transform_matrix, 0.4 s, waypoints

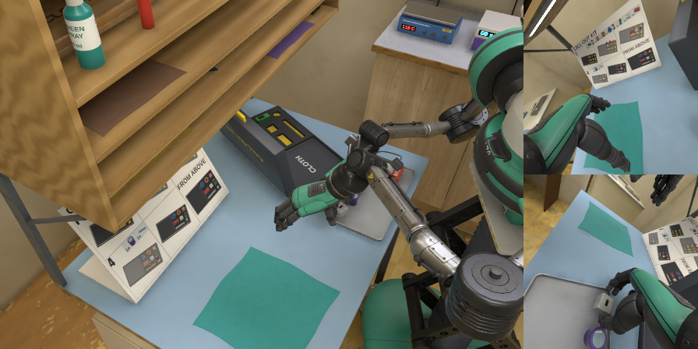R 384 -94 860, 0 0 -100, 73 68 0, 44, tips 15 18 124, 24 76 125, 6 76 125, -10 40 65, -21 39 59. L 489 99 1021, 0 0 -100, -100 0 0, 96, tips 15 12 123, 21 -106 124, 4 -106 125, -13 -107 122, -28 -104 102. Base. Camera 536 775 1846, 6 -70 -71, -100 -8 0
right matrix: -0.682 0.731 0.000 0.384 0.731 0.682 0.005 -0.094 0.004 0.003 -1.000 0.860; gripper: 0.044; thumb: 0.015 0.018 0.124; index: 0.024 0.076 0.125; middle: 0.006 0.076 0.125; ring: -0.010 0.040 0.065; little: -0.021 0.039 0.059
left matrix: 0.001 -1.000 -0.001 0.489 -1.000 -0.001 0.000 0.099 0.000 0.001 -1.000 1.021; gripper: 0.096; thumb: 0.015 0.012 0.123; index: 0.021 -0.106 0.124; middle: 0.004 -0.106 0.125; ring: -0.013 -0.107 0.122; little: -0.028 -0.104 0.102
base: 0.000 0.000 0.000

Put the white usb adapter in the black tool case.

right matrix: -0.682 0.732 0.001 0.384 0.732 0.682 0.005 -0.094 0.003 0.005 -1.000 0.852; gripper: 0.047; thumb: 0.015 0.016 0.124; index: 0.024 0.077 0.125; middle: 0.006 0.078 0.125; ring: -0.010 0.040 0.067; little: -0.021 0.039 0.060
